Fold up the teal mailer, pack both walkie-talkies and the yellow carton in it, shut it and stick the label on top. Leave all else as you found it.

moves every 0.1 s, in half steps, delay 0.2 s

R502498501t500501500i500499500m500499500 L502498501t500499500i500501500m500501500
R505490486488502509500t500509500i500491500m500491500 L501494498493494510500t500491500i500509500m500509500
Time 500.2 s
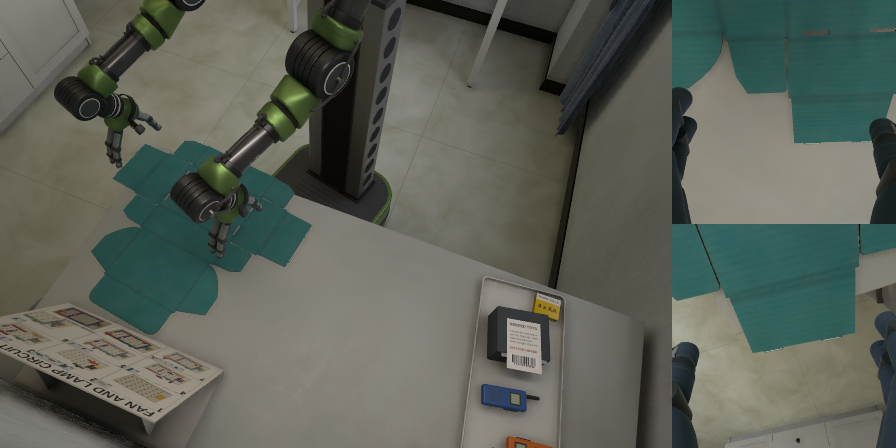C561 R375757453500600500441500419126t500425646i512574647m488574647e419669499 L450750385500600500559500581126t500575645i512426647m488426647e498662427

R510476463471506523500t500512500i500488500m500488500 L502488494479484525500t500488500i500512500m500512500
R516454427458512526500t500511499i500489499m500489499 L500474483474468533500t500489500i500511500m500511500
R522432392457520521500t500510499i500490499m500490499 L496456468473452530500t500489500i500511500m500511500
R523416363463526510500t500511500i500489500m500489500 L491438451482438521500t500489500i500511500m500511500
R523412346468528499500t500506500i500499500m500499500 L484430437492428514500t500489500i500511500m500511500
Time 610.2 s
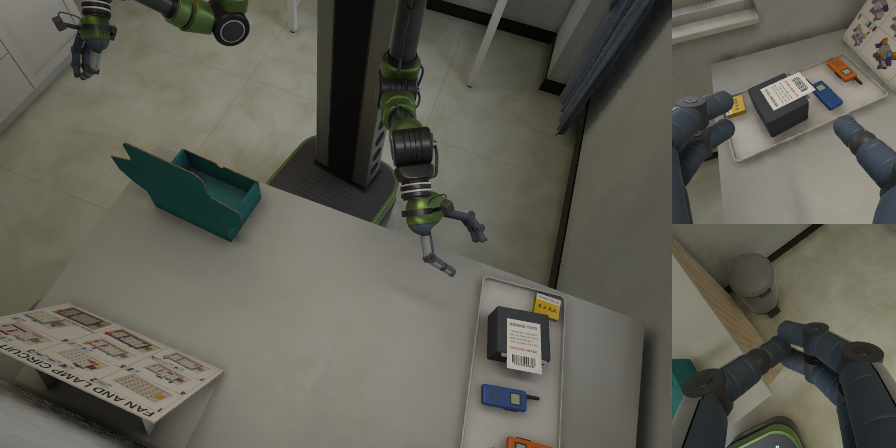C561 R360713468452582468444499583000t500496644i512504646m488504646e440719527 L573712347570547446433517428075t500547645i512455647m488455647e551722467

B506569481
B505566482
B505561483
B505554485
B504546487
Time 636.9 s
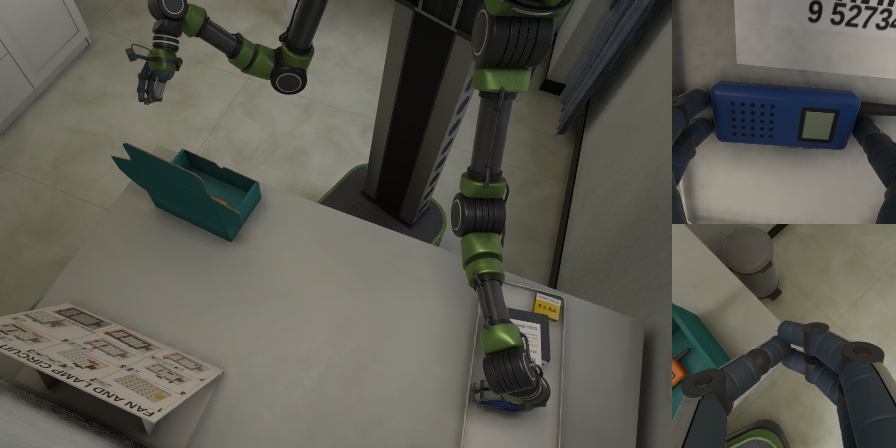C561 R387732469449582474453499588000t500496644i512504646m488504646e476738505 L602778293500600500598500481104t500560646i512439646m488439646e586726382

Lt500495500i500506500m500506500
Lt500501500i500501500m500506500
Lt500497501i500504501m500503501
Lt500491501i500507501m500505501
Lt500486501i500510502m500508502
Li500511501m500509501
Lm500511501
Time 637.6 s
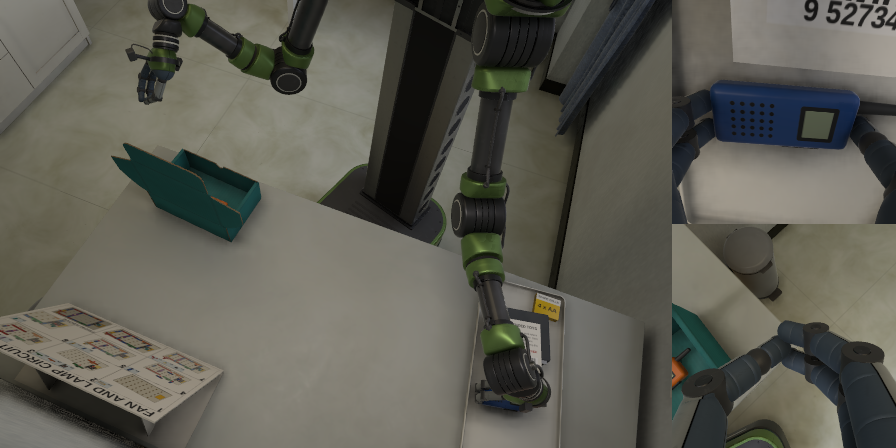C561 R387732469449582474453499588000t500496644i512504646m488504646e476738505 L603778293500600500598500481096t500555646i512443646m488443646e586726382

Li500512501
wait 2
L500482503
L500458503
L502418501
L502388501497496500500
L500382503485482507500
L501392506470466510500
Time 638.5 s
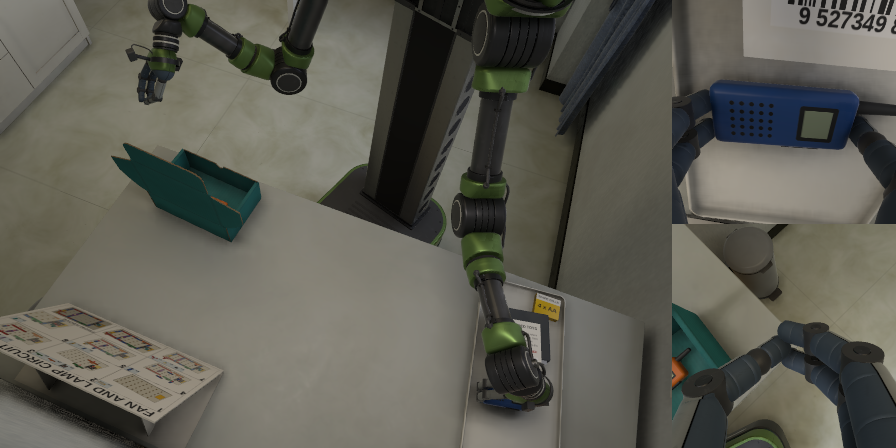C561 R387732469449582474453499588000t500496644i512504646m488504646e476738505 L603771293500600500598500481095t500555646i512443646m488443646e586726382

L496406512460450518500
L490416520455444521500
L470430538451442523500
L446448560449446525500
L419468584444450529500
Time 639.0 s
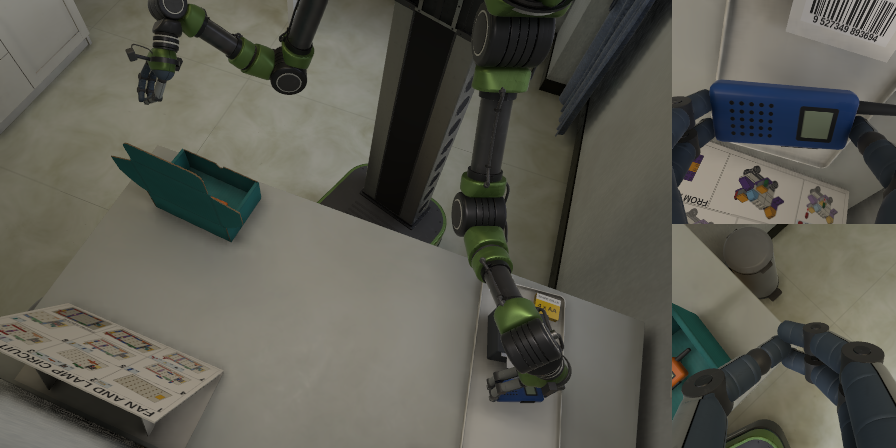C561 R387732469449582474453499588000t500496644i512504646m488504646e476738505 L602752294494597478600507506095t500555646i512443646m488443646e587729386

L400484603443456530500
L386494615444458536500
L377498623449460539500
L373500625455462544500
L372502627464466546500
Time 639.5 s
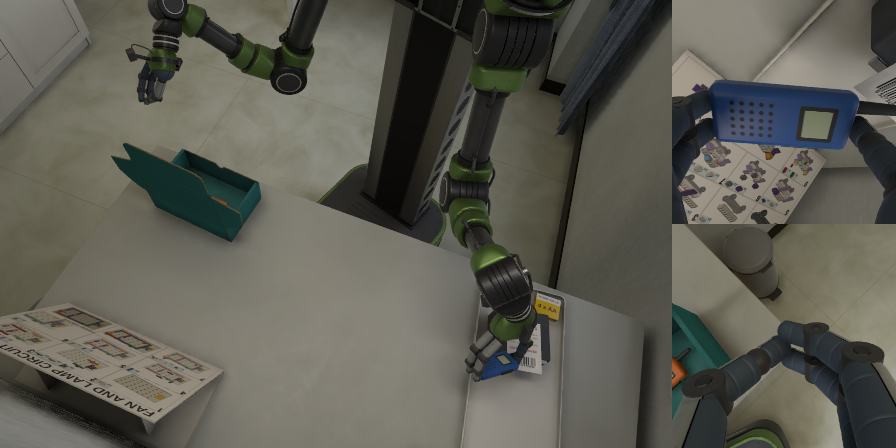C561 R387732469449582474453499588000t500496644i512504646m488504646e476738505 L585746309490581442590533529095t500555646i512443646m488443646e583740414

L371502626470470548500
L371502626477472548500
L372502624483476547500
L370502623487478548500
L370502623492480548500
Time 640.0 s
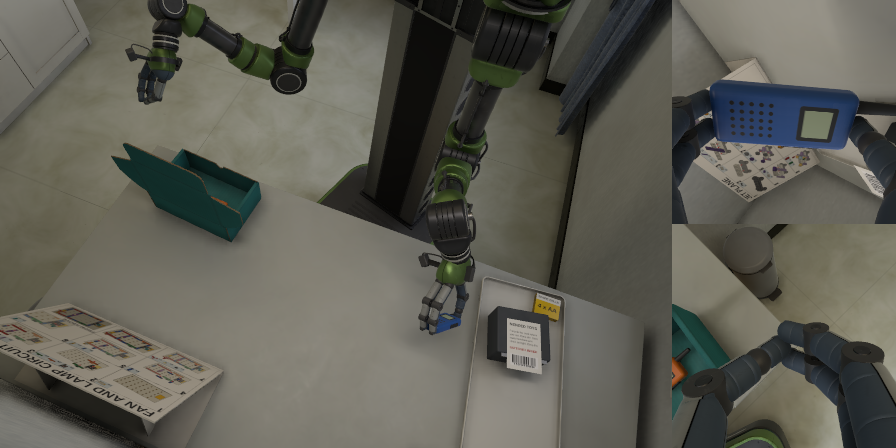C561 R387732469449582474453499588000t500496644i512504646m488504646e476738505 L560746333484561422568564536095t500555646i512443646m488443646e589742440

L369504622496482549500
L367504621503482550500
L364504618508482550500
L362504617513480549500
L362504617519476551500
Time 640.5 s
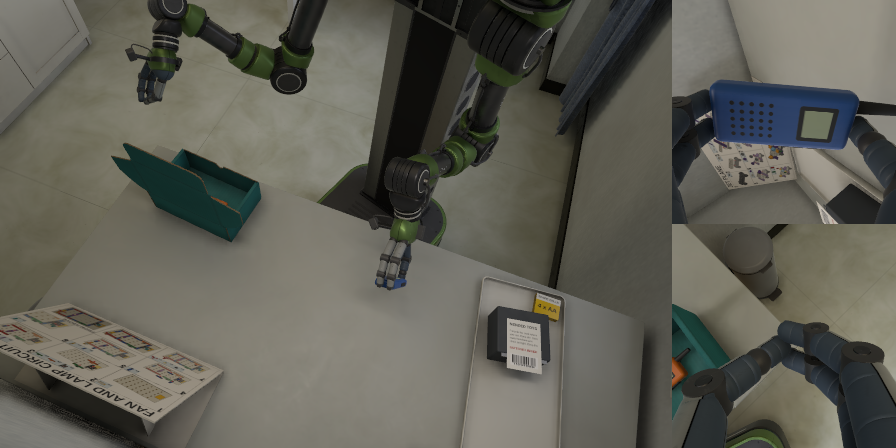C561 R387732470449582474453499588000t500496644i512504646m488504646e476738505 L535746356479551417539583541095t500555646i512443646m488443646e599740445

L360504616528472550500
L359502618535468550500
R502498501 L359502618541462545500
L358500616548458543500
L360498613554454535500
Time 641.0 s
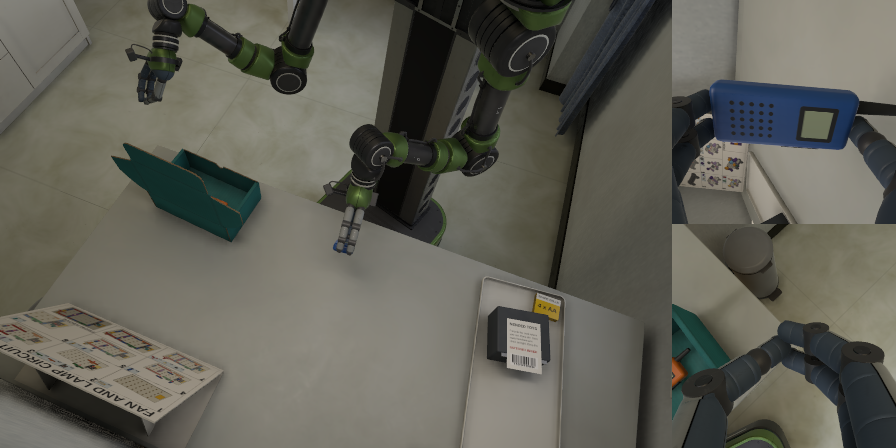C561 R387732469449582474453499588000t500496644i512504646m488504646e476738504 L508747378477555420502582557095t500555646i512443646m488443646e592742436

L362498610558452530500
L369498605560450527500
L376498598558450525500
L384500591558448523500
L387500586559446521500
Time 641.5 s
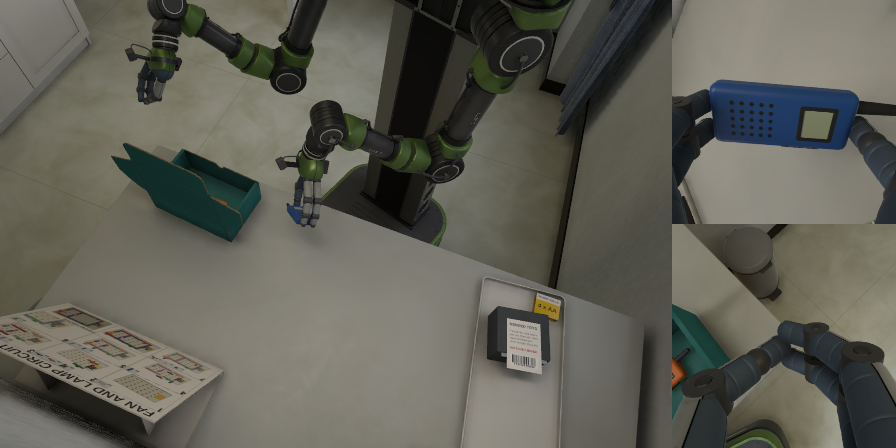C561 R387732470449582474453499588000t500496644i512504646m488504646e476738505 L483748399485576437465556575095t500555646i512443646m488443646e568740432

L393502578559444518500
L397502573557444517500
L399504570558444513500
L402504570558442508500
L403506568558442503500
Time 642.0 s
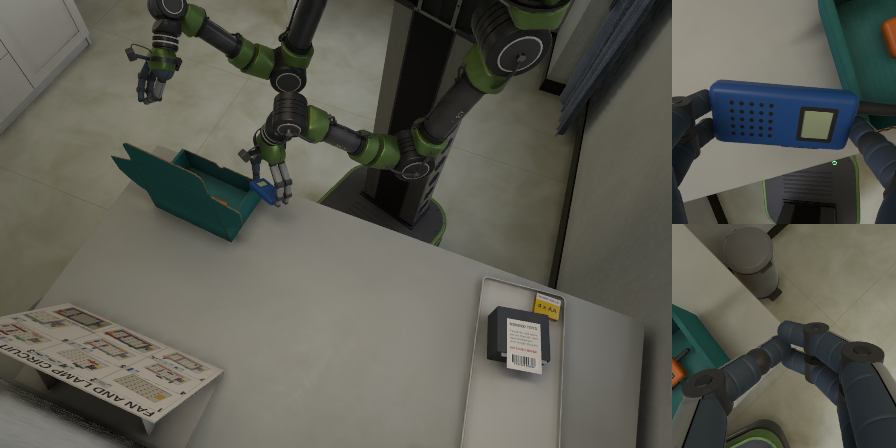C561 R387732470449582474453499588000t500496644i512504646m488504646e476738505 L463749415493593465433522571095t500555646i512443646m488443646e552735431

L404506563554444497500
L401506554540460497500
L400508546524476498500
L402516535
L412530529
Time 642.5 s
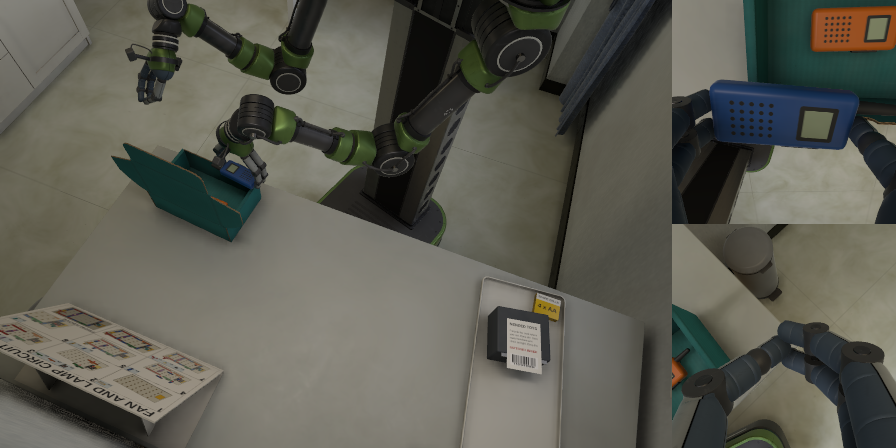C561 R387732470449582474453499588000t500496644i512504646m488504646e476738505 L444751429500600497412502547095t500555646i512443646m488443646e537728430

L436554520
L463574510
L484590501
L497594498
L500588497
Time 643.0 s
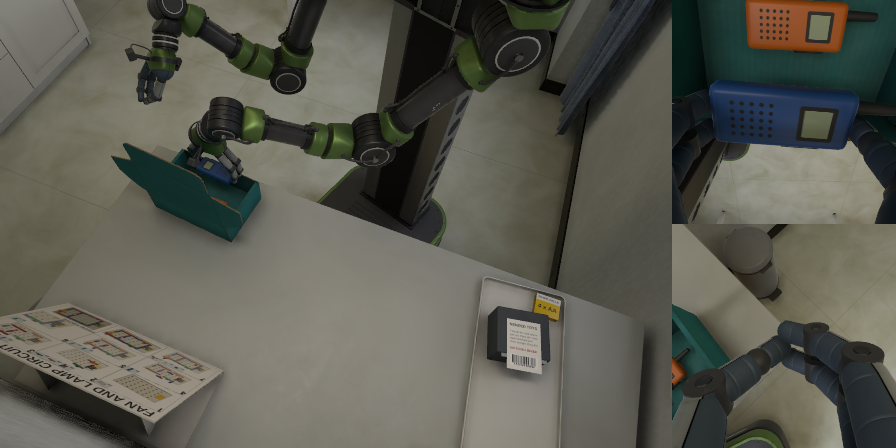C561 R387732470449582474453499588000t500496644i512504646m488504646e476738505 L430760433501600500410501545095t500555646i512443646m488443646e530723431

L501576498
L501560498
L503546500
L503530500
hold
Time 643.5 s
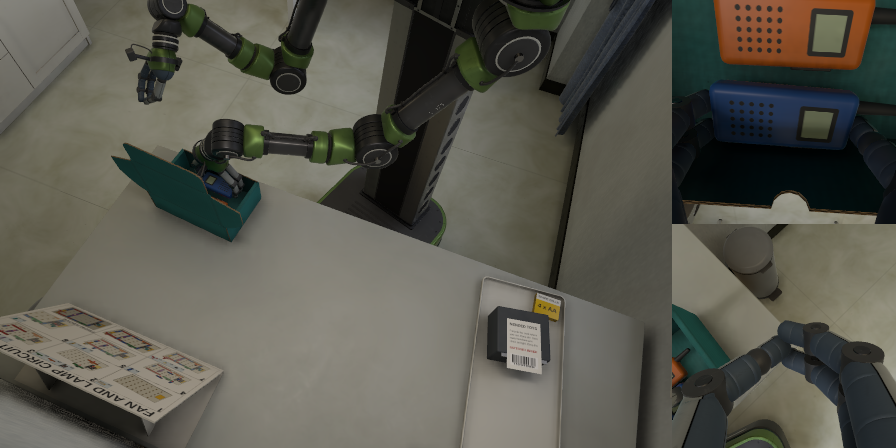C561 R387732470449582474453499588000t500496644i512504646m488504646e476738505 L430775433501600500411501545095t500555646i512443646m488443646e532724431

hold
L503500500
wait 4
R504498498
hold
hold
hold
Lt500491501i500508501m500508501
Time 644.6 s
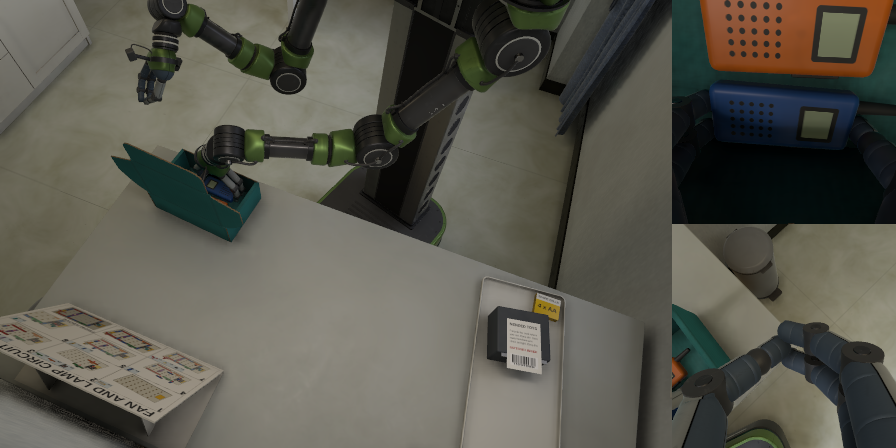C561 R387732469449582474453499588000t500496644i512504646m488504646e476738504 L430778433500600500411500545097t500557646i512443646m488443646e532724431

Lt500497500i500503500m500503500
Lt500501500i500499500m500499500
Lt500502500i500498500m500498500
Lt500503500i500496500m500496500
Lt500504500i500496500m500495500
Lt500506500i500495500m500494500
Lm500495500
Lt500504500
Lm500500501
Lm500502500
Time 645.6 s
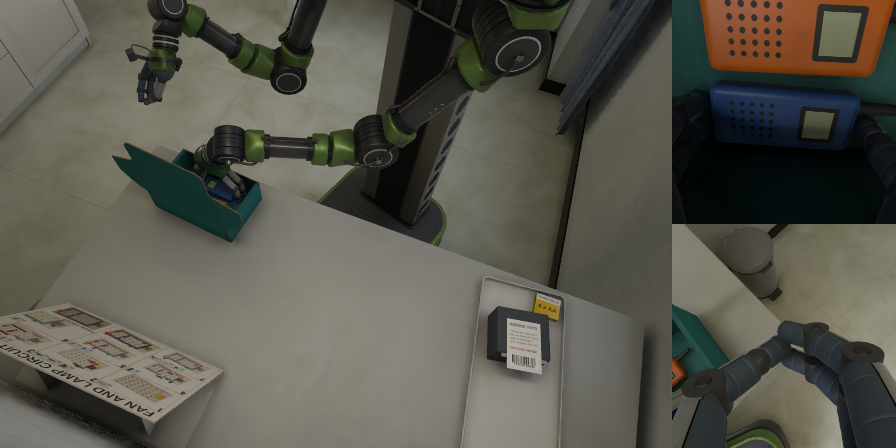C561 R387732469449582474453499588000t500496644i512504646m488504646e476738504 L430778433500600500411500545111t500564646i512437646m488435646e532725431

Li500501500
L502496501t500496501i500503501m500503501
L502474501t500492501i500506501m500505501
L502450501t500490501i500508501m500506501
L503430500t500502499i500498499m500499499
L503420500i500496499m500497499
L503410502
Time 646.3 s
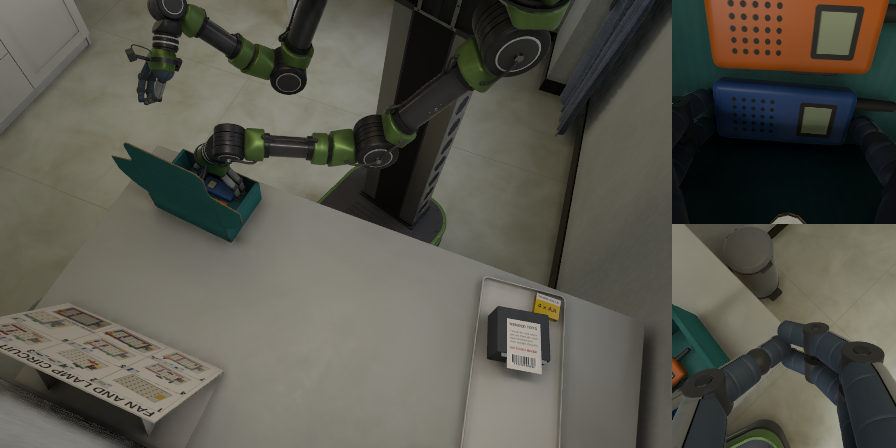C561 R387732469449582474453499588000t500496644i512504646m488504646e476738504 L430773433500600500411500545100t500558646i512442647m488441647e532724431

L508402503t500496500i500504500m500504500
L526394502501506506500t500488500i500512500m500512500
L554396495501510508500t500488500i500512500m500512500
L593420474500512503500t500488500i500512500m500512500
R504496501 L627448452501510496500t500494500i500505500m500505500
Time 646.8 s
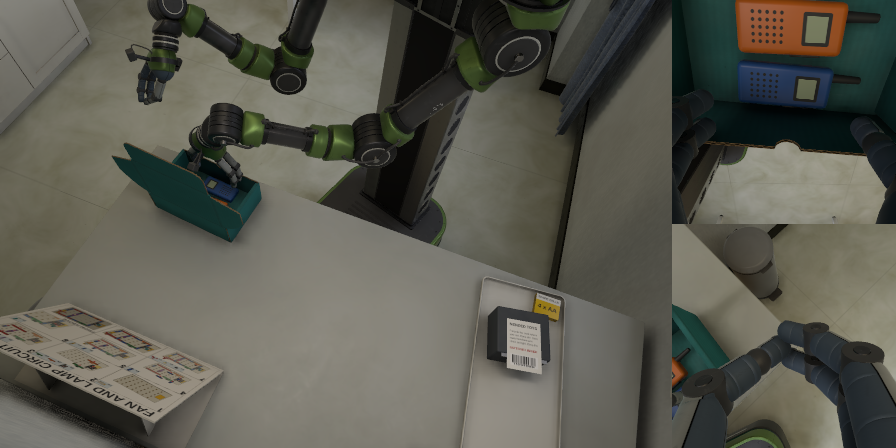C561 R387732469449582474453499588000t500496644i512504646m488504646e476738504 L431756433499600500411499546092t500555646i512446647m488446647e532724431

L650474434500506490500t500496500i500504500m500503500
L660488427501504488500t500497500i500503500m500503500
L664494425501502488500t500495500i500505500m500505500
L664496425501500488500i500505500m500505500
L666498426501498488500i500503500m500502500
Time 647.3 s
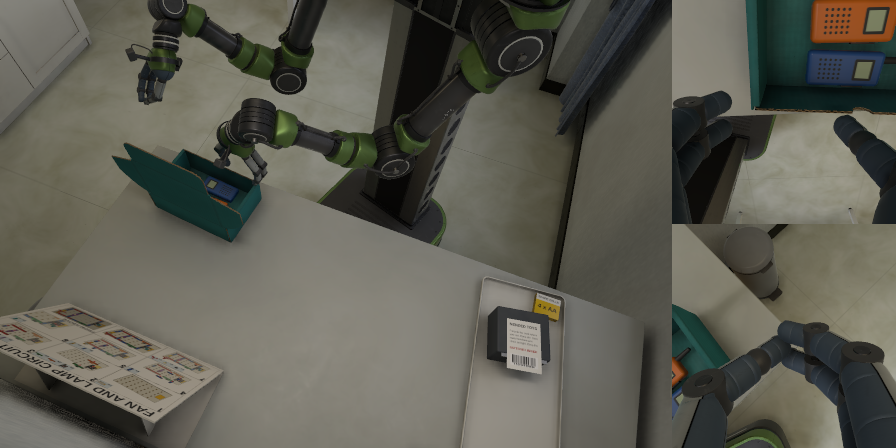C561 R387732469449582473453499588000t500496644i512504646m488504646e476738504 L455748423500600501414500550074t500546646i512455646m488454647e547733427

L668498427502496487500t500493499i500506500m500506500
L669500428502492487500t500499500i500501500m500502500
L670502431502488487500t500501500
L671502432503480492500m500499500
L671502432502474497500
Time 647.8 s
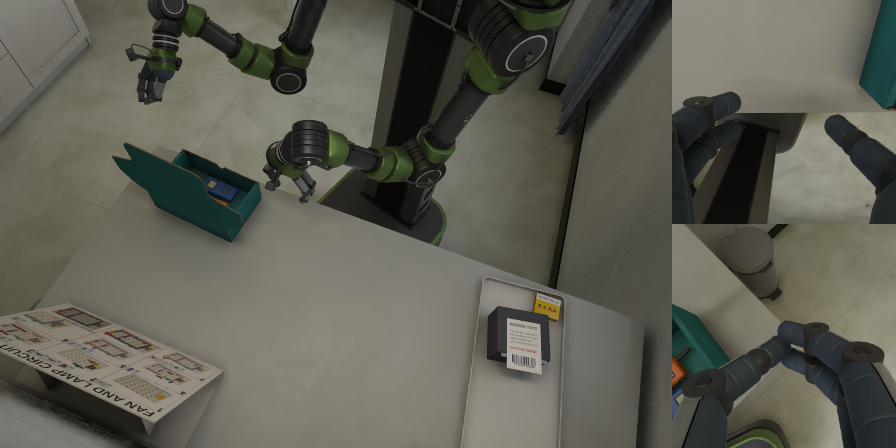C561 R387732469449582473453499588000t500496644i512504646m488504646e476738505 L486747409507600502413505548063t500540645i512460646m488460647e566739426

L673502433502464501500
L672502435502456504500
L669502435508448509500
L665502437515444513500
L657502439522440521500
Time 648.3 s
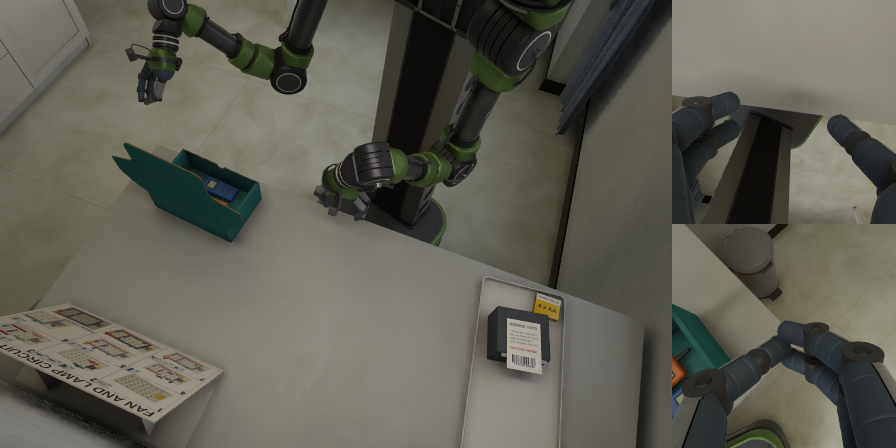C561 R387732469449582473453499588000t500496644i512504646m488504646e476738505 L518748396506600505405504530065t500542645i512460646m488459647e586742435

L651502442525436526500
L649502443522432528500
L651502442515426526500
L657502441507424518500
L664504439500422510500
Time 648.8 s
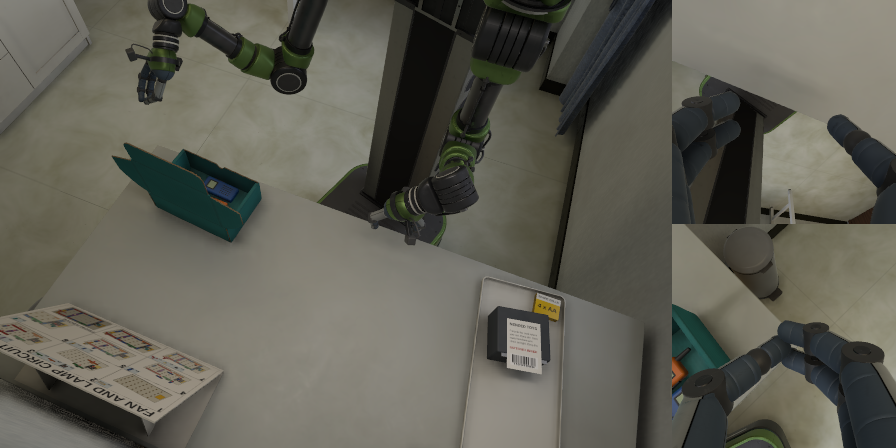C561 R387732469449582473453499588000t500496644i512504646m488504646e476738504 L547748385486597519401488489065t500542645i512460646m488459647e588741449

L668504437494426495500
L668504437491430481500
L663502436493438462500
L659502438494446451500
L657500439498452449500
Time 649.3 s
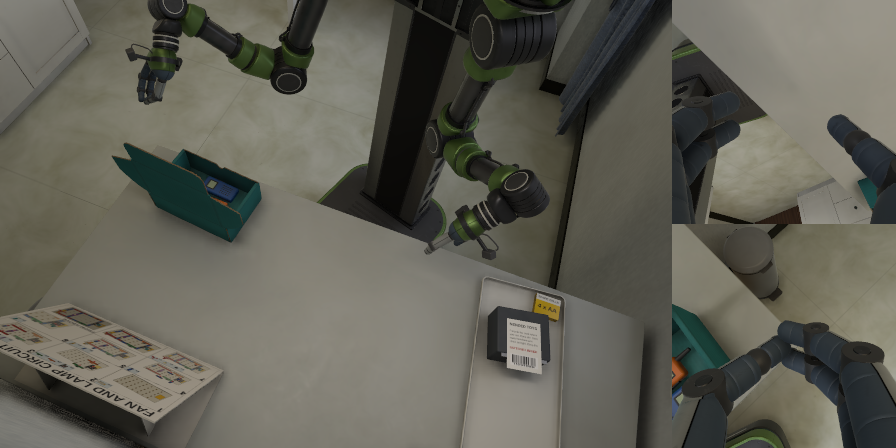C561 R387732469449582474453499588000t500496644i512504646m488504646e476738504 L577748373477597508418485444065t500542645i512460646m488459647e582741447

L657502439499454457500
L660502437498456472500
L663508436495456484500
L664516435493456492500
L663526436491458498500
